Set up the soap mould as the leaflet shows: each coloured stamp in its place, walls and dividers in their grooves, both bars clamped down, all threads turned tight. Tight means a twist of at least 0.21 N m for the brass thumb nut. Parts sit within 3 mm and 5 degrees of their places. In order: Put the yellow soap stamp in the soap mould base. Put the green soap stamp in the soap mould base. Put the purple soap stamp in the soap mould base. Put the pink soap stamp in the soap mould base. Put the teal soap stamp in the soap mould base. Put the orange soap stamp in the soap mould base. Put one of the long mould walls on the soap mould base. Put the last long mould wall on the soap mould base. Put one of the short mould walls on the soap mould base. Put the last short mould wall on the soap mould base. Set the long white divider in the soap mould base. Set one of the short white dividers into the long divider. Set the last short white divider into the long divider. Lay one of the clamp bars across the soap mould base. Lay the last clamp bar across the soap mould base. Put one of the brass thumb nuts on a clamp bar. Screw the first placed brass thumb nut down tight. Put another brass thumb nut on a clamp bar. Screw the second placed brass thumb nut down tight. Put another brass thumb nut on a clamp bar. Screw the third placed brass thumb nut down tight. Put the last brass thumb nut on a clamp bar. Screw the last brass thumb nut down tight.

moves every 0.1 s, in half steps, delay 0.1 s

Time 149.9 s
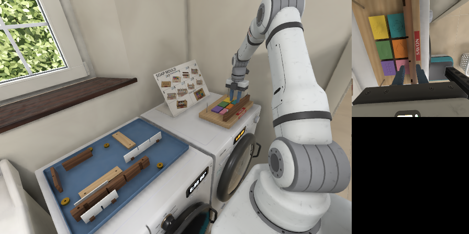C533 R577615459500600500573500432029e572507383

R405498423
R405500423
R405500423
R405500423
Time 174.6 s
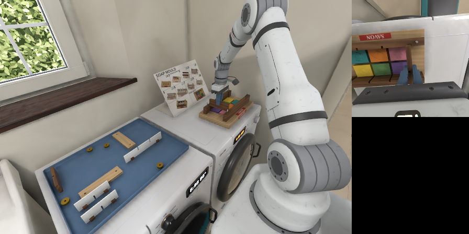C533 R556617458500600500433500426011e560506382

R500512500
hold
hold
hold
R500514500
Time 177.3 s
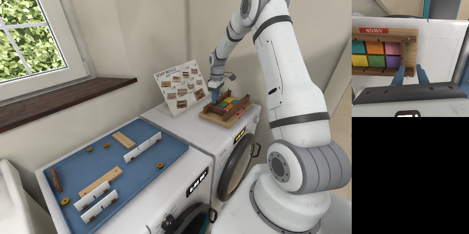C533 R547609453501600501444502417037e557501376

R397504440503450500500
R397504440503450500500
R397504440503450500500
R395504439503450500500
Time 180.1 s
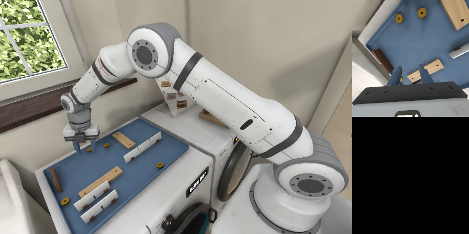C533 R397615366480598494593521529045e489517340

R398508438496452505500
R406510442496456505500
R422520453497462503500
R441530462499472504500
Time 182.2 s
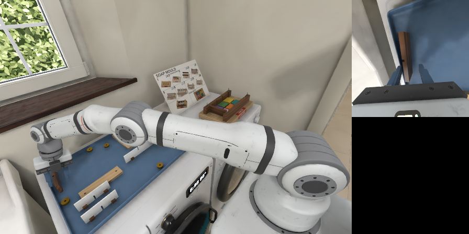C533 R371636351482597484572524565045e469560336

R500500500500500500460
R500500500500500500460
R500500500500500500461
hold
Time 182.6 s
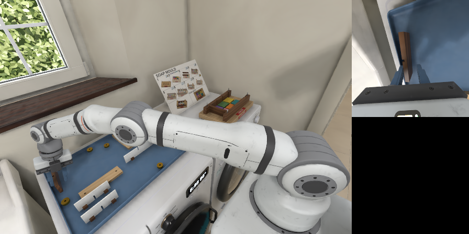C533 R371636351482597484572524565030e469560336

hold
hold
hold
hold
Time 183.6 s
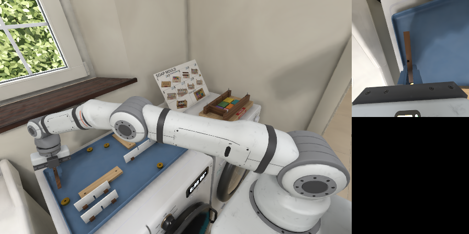C533 R372629351482597484572524565011e470555336

R573460546
R594472558503500497500
R601482563
R602488564503498497500
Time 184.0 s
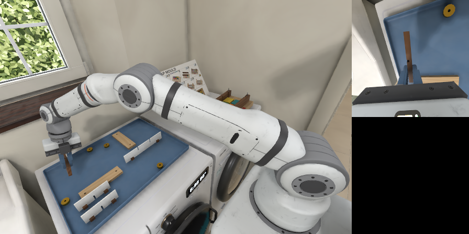C533 R385621360483597484572523565011e478534339

R604490566503498497500
R604488566503498497500
R602488564503498497500
R602488564
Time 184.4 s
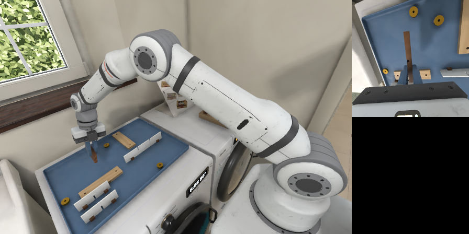C533 R406619373484598486572521566011e490519345

R602490564503500497500
R604490566503500497500
R602490564503498497500
R602490564503498497500
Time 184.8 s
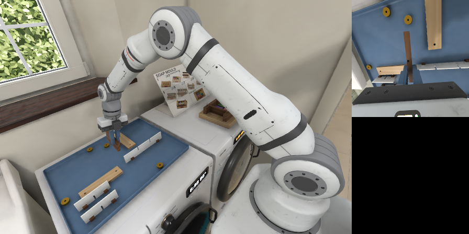C533 R427617386486598487572519567011e501509350

R602488564503498497500
R602488564503498497500
R602490564501498496500
R602490564501500496500
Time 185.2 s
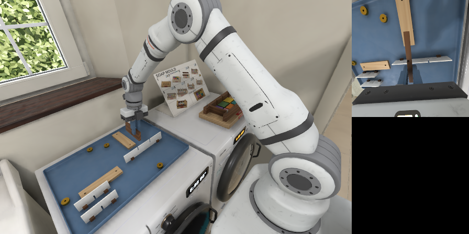C533 R448615399487599489571517568011e512503355

R602490564503500497500
R602488564504498498500
R604490566503498497500
R601490566503498497500
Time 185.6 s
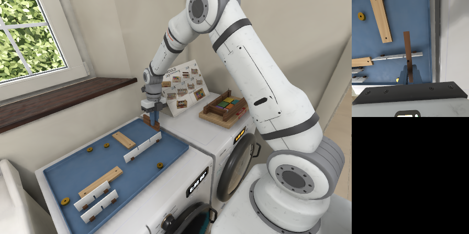C533 R468613412489599490571515569011e522500360

R601490566503500497500
R602490564503500497500
R602490564503498497500
R601490566503498497500
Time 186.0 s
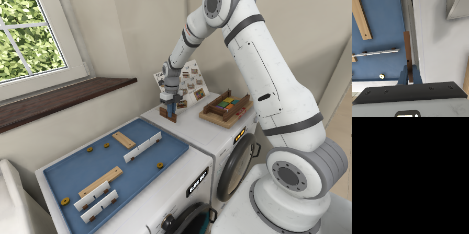C533 R489611425491599491571513569011e532498365

R601490566503498497500
R602490564503500497500
R602490564503500497500
R601490566503498497500
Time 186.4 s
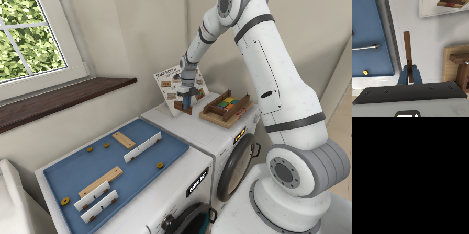C533 R510609438493599492570511570011e542499371

R602490564503498497500
R601490566504498498500
R602490564504500498500
R602490567503500497500
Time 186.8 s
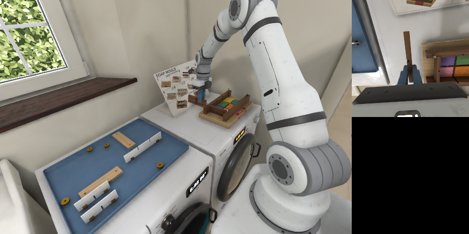C533 R531607452494600494570508571011e551502376

R602490567503498497500
R601490566503498497500
R602490564504498498500
R602490564504500498500
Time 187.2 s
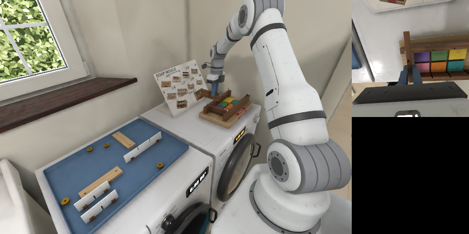C533 R552605465496600495569506572011e560507383

R602492567503500497500
R602492567503498497500
R601492566503498497500
R602490564505498497500
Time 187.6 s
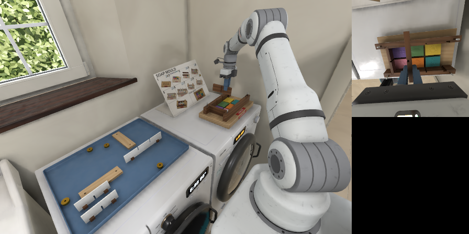C533 R573603478497600497569504573011e569517391

R601492566
R592502561
R578518553501500498500
R552540534
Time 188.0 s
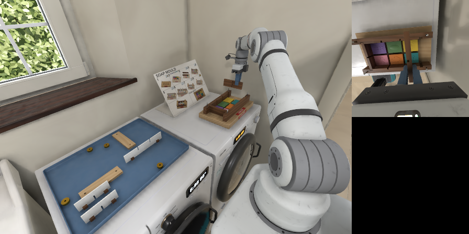C533 R593602491499600499568502573011e579534400

R527556517
R508558506
R502548501501500498500
R500528500
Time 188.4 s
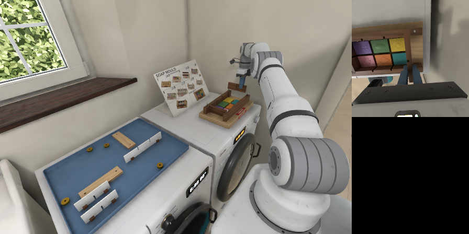C533 R600611495500600499568501573011e583549405

hold
hold
R501504498
R503508497
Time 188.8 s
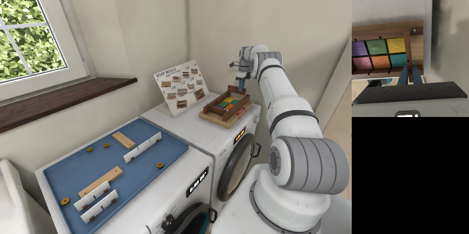C533 R600615495500600499568500573011e583549405

R503512497
R501512498
R500512497
R500512500
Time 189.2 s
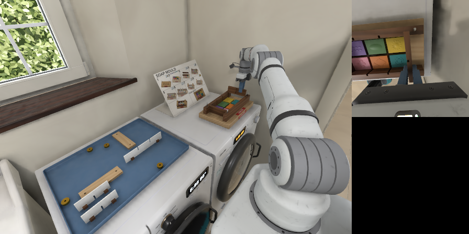C533 R601617495500600500568500573011e583549405

R500506500
hold
hold
hold
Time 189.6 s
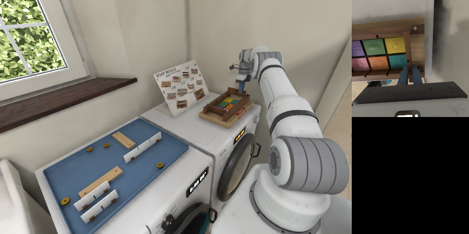C533 R601619495500600499568500573011e583549405

hold
R500516500
R500532500
R500542500
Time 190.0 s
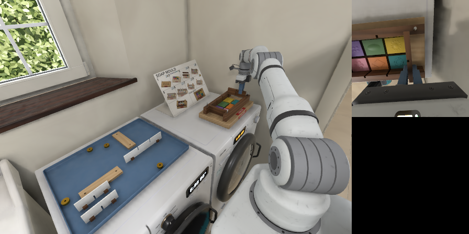C533 R601621495500600499568500573011e583549405

R500536500
R501528498
R501520498
R500510500
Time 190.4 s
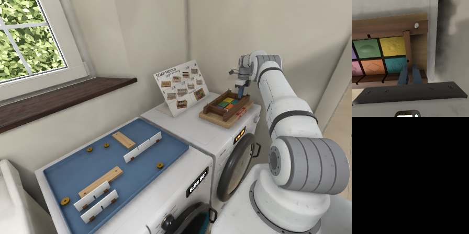C533 R601628495500600499568500573011e583552405

hold
R500500500502500501500
hold
hold
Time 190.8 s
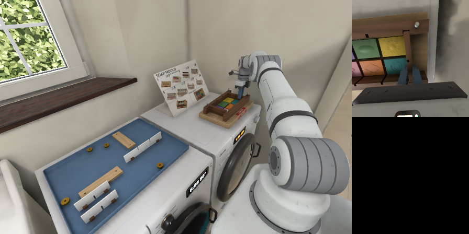C533 R601628495500600500568500573011e583553405

hold
R500500500500500500510
R500500500500500500509
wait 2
R500500500
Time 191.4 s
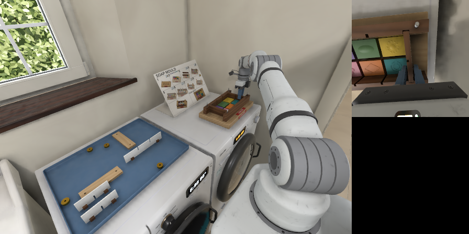C533 R601629495500600500568500573020e583552405

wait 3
R500480500
R498456499
R497428497
R488418493500502500496
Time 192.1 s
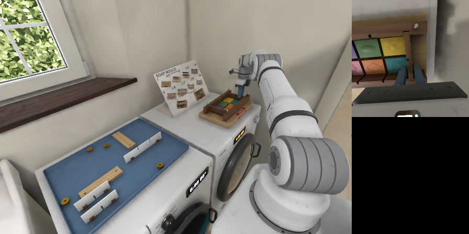C533 R601625495500600500568500573020e583551405

R466424478500510500500
R440442459500518500500
R417466443500524500500
R407488437498528499500
